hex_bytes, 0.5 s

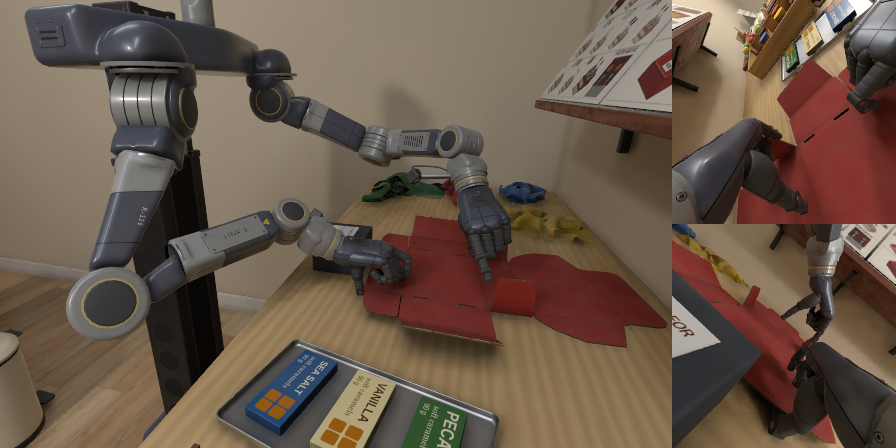R 101 366 640, 41 91 -2, 91 -42 -4, 31, tips 16 15 107, 16 78 107, 6 44 74, -10 40 66, -21 39 60. L 267 305 626, 24 97 -4, 11 1 99, 67, tips 15 9 124, 15 -102 125, 6 -44 74, -10 -40 66, -21 -39 59. Base. Camera 378, 0 34 94, 100 1 0

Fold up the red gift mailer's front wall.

800800800800800800AD8800800800800800800800800800800800800800800800862A807C17C997F6A14E2800800800800800800800800800800800800800800800800800800
